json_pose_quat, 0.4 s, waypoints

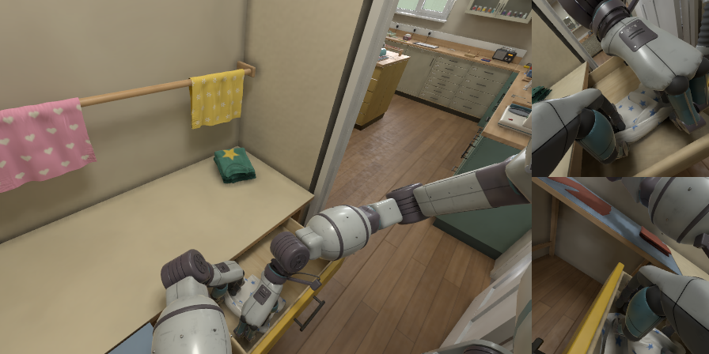R 389 124 731, -1 1 -100, 4 100 1, 23, tips 21 37 153, 29 80 154, 6 79 154. L 519 117 732, 0 0 -100, 5 100 0, 22, tips 21 -37 153, 30 -79 154, 6 -80 155. Base. Camera 225 414 1526, 46 -64 -61, -75 -65 12
{"right": {"position": [0.389, 0.124, 0.731], "rotation": [0.003, -0.020, -1.000, -0.005], "gripper": 0.023, "thumb": [0.021, 0.037, 0.153], "index": [0.029, 0.080, 0.154], "middle": [0.006, 0.079, 0.154]}, "left": {"position": [0.519, 0.117, 0.732], "rotation": [0.002, 0.023, 1.000, 0.000], "gripper": 0.022, "thumb": [0.021, -0.037, 0.153], "index": [0.030, -0.079, 0.154], "middle": [0.006, -0.080, 0.155]}, "base": [0.000, 0.000, 0.000]}

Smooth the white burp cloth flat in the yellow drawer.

{"right": {"position": [0.390, 0.125, 0.749], "gripper": 0.022, "index": [0.030, 0.080, 0.155]}, "left": {"position": [0.518, 0.118, 0.748], "thumb": [0.021, -0.036, 0.153]}}
